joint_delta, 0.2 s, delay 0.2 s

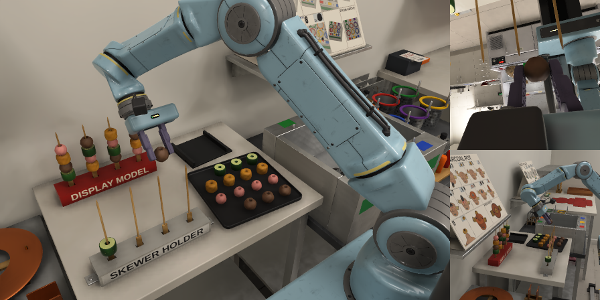R joints -20 44 7 77 -28 118 -15, 487 248 234, -65 0 -76, 0 -100 0, 29. Torso joints 575. Base. Camera -94 481 669, 67 -47 -57, -57 -82 0

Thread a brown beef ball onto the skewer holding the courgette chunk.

R451552513395493552534494
